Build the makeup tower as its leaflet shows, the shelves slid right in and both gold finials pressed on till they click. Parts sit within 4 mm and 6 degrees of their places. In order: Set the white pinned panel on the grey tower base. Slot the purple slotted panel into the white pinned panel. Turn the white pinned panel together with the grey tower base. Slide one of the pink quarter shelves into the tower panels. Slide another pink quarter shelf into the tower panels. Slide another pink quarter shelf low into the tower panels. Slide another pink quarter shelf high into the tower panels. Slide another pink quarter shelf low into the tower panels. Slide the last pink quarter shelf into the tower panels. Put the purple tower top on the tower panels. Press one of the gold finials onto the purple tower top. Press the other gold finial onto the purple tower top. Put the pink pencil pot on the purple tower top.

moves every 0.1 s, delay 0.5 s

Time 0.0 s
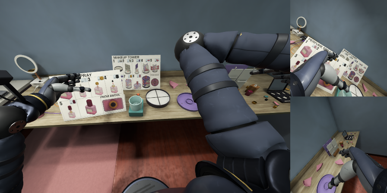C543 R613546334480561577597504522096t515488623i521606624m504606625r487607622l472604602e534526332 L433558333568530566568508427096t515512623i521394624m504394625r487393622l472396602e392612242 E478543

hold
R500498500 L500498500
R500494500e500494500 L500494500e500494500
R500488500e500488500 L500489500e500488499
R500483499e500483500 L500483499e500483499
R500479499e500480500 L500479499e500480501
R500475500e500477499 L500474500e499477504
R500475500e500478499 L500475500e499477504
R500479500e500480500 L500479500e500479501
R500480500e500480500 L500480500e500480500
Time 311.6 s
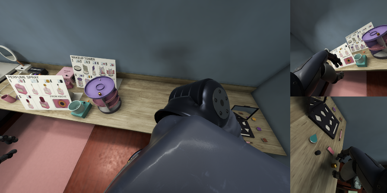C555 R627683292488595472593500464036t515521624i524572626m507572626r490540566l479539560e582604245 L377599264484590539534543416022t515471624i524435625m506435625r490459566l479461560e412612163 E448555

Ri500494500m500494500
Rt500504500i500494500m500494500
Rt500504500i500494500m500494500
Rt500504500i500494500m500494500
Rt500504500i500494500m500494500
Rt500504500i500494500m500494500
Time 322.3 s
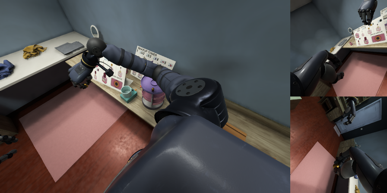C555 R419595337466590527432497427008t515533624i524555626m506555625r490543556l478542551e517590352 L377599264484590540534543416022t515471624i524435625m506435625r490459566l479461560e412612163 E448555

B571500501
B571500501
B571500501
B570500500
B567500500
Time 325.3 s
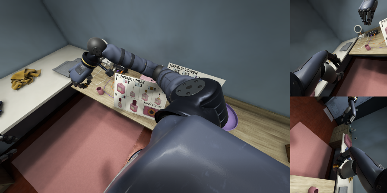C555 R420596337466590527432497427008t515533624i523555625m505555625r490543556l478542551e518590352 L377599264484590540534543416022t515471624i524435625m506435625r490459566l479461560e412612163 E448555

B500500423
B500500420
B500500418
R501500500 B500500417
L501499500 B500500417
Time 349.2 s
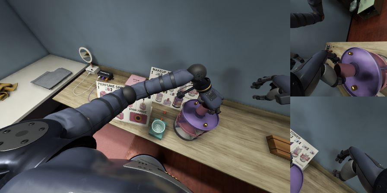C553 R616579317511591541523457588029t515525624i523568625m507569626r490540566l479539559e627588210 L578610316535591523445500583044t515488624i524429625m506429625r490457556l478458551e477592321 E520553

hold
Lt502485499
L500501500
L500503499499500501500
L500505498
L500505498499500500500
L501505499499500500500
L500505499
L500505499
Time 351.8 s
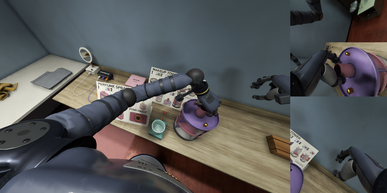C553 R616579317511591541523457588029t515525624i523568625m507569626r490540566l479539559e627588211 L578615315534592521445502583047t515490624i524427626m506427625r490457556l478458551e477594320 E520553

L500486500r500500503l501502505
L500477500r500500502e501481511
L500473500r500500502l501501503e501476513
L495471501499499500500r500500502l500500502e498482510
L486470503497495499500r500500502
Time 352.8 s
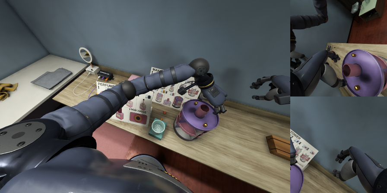C553 R616579317511590541523457588029t515525624i523568625m507569626r490540566l479539559e627588210 L576601316534592520442504581070t515496625i524410626m506411625r490460564l478461559e475586326 E520553

L451502511492483495500e445521486
L452502512491483496500
L452502513490483497500
L451502514490484498500
L451501514489484499500
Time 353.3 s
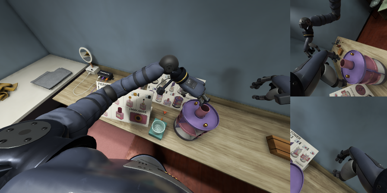C553 R616579317511591541523457588029t515525624i523568625m507569626r490540566l479539559e627588210 L551597321539590517422522559070t515496625i524410626m506411625r490460566l478461560e448598324 E520553

L452501515488484499500
L453501515487485498500
L456501513488486498500
L462501511491488498500
L471501509493491498500
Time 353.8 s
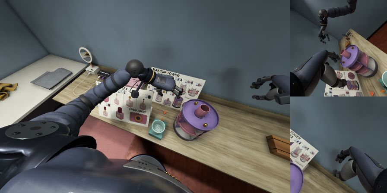C553 R616579317511590541523457588029t515525624i523568625m507569626r490540566l479539559e627588210 L524598328539591513410535526070t515496625i524410626m506411625r490460566l478461560e418602314 E520553

L481501506495494498500
L490501504497496499500
L496501502
hold
L500500500
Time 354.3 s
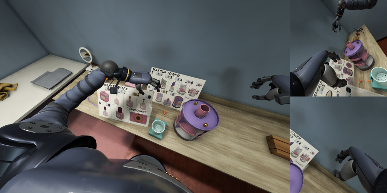C553 R616579317511590541523457588029t515525624i523568625m507569626r490540566l479539559e627588211 L502598335541591505409542496070t515496625i524410626m506411625r490460566l478461560e396597302 E520553

hold
R500495500
R501485500
R501477500
R501477500
R500483500
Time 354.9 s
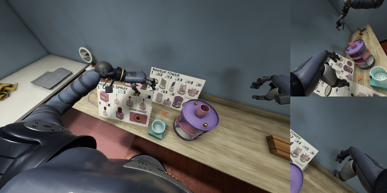C553 R616579317511591541523457588029t515525624i523568625m507569626r490540566l479539559e627588210 L499599336542591504410542492070t515496625i524410626m506411625r490460566l478461560e393596300 E520553

R500492500499500500500
hold
hold
hold
hold
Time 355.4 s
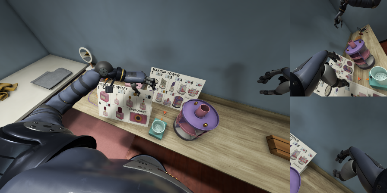C553 R616569317511591541523458588029t515525624i523568625m507569626r490540566l479539559e629583215 L499599336542591504410542492070t515496625i524410626m506411625r490460566l478461560e393596300 E520553

hold
hold
hold
hold
hold
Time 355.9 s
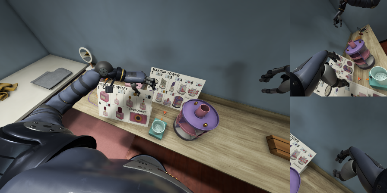C553 R617569317511591540523458588029t515525624i523568625m507569626r490540566l479539559e630583215 L499599336542591504410542492070t515496625i524410626m506411625r490460566l478461560e393596300 E520553

hold
hold
hold
hold
hold
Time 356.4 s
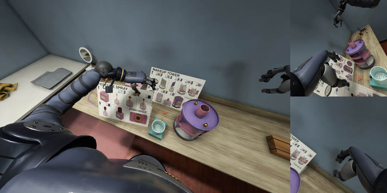C553 R617569317511591540523458588029t515525624i523568625m507569626r490540566l479539559e630583215 L499599336542591504410542492070t515496625i524410626m506411625r490460566l478461560e393596300 E520553

done
